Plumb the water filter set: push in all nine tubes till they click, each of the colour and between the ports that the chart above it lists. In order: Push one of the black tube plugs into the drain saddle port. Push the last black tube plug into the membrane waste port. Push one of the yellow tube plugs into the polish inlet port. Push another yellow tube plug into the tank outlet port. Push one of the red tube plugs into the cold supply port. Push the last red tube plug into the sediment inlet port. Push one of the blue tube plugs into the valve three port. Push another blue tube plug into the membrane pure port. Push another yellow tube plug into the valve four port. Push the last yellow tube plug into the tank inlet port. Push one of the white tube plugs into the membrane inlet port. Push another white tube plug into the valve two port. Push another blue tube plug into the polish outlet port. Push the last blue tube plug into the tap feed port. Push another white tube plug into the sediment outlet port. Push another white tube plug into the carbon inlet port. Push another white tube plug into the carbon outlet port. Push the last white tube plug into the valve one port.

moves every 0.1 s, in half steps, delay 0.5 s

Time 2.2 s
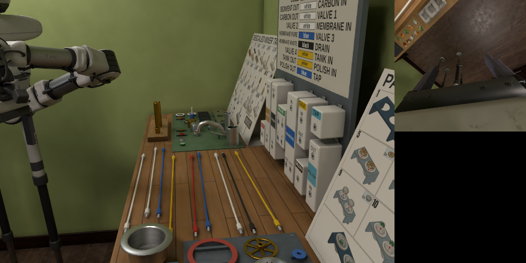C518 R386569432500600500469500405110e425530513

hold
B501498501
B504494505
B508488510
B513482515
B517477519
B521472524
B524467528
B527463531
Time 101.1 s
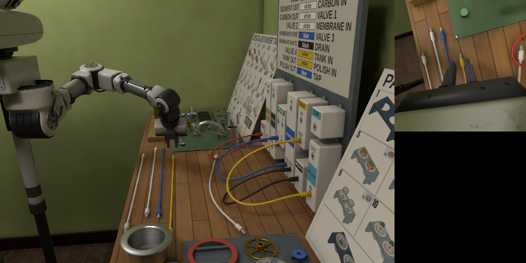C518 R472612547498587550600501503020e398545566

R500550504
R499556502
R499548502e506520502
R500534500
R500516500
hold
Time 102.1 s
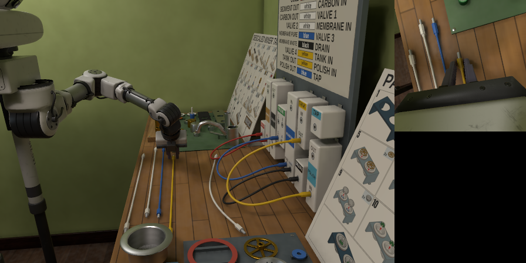C518 R472624548498587550600501503020e400551567

hold
hold
hold
hold
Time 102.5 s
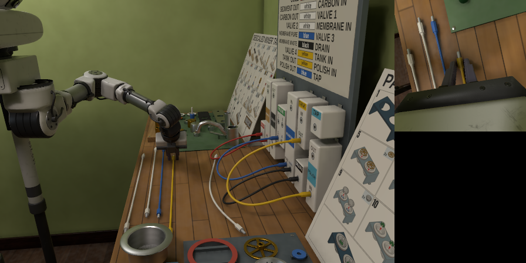C518 R472625547498587550600500504019e400552567

hold
R498480499500502500500
R498454499500506500500
R503418497500518500500e481448494
R507394492499528502500
R513380484500538500500
R519378473500542500500e474442489
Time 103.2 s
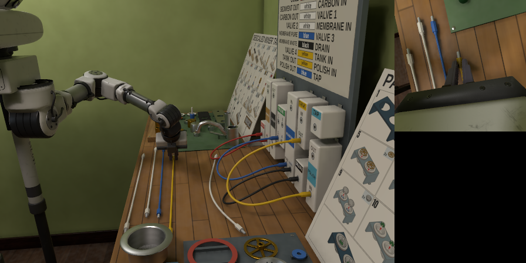C518 R472625547498587550600500504011e400552567

R533382462502546501500e491444485
R545392447502548501500e510454485
R562414432500552500500e535470482
R577438421500554500500e554482483
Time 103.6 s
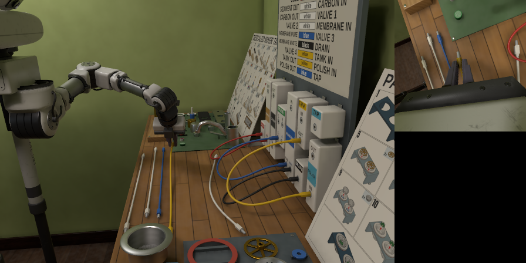C518 R473607546505587549599501489011e396543567

R590464416500554500500e570496481
R598484412498554499500e577506480
R603500417498554499500e580516478
R605508422499554497500e579522476
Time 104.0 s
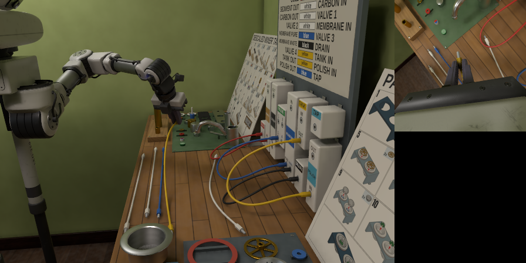C518 R480584537521586546591501457011e394532564

R609518428501552498500e576530477
R611526433499550497500e579536471
R615534445499548497500e575542470
R616542454499546497500e571548468
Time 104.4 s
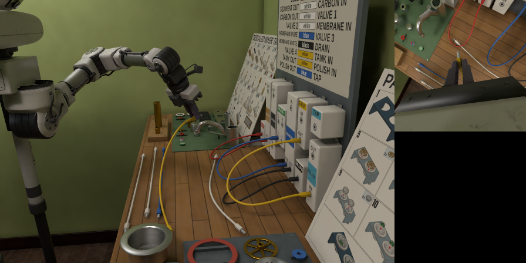C518 R499577520536587534568501426011e407531560

R618548466501544498500e568550465
R611554476500538500500e565550462
R596552487500524500500e556546462
R574544498499510497500e543532468
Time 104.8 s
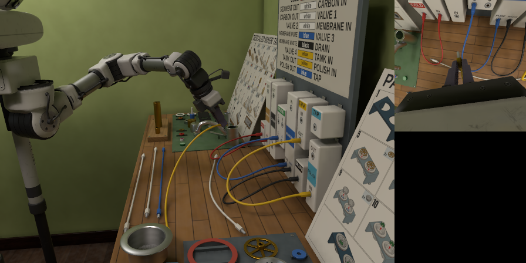C518 R521581505546587519537501407011e424536554

R547528502e525522480
R522514505501500498500e513512490
R507506503e503504497
hold
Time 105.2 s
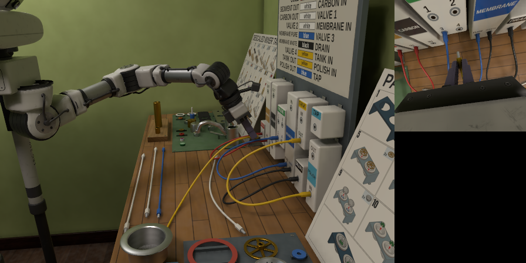C518 R544591498549587504509500400011e438545547

hold
hold
hold
R505496498
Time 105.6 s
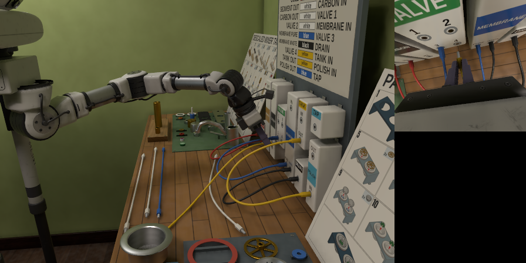C518 R553595498550586503506500400011e445550542

R512492496
R517492496
R518496499
R519500501
R521500502
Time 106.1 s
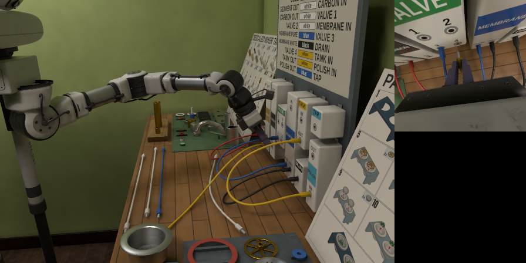C518 R553596498550586503506500400011e445550542

R515500500
hold
hold
R510502502
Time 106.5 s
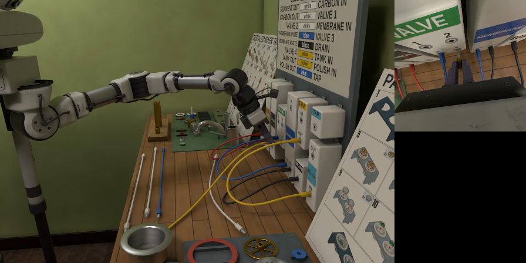C518 R556595498550587503506500400011e447550540

R518502503
R523500503
R523502503
R522502505
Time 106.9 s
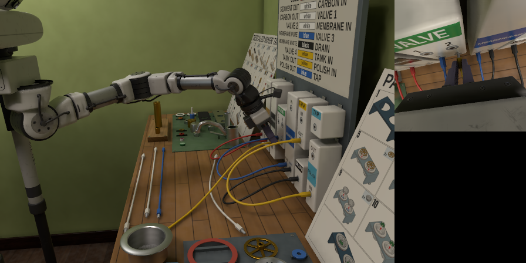C518 R558594497550587503506500400011e449551538

hold
hold
R506502502
R497502501
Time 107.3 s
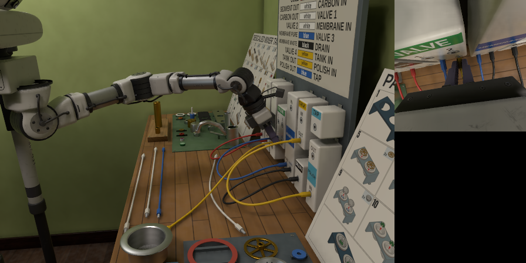C518 R560594498549587503506500400011e450551536

R496502500
hold
hold
R500500500500500500500
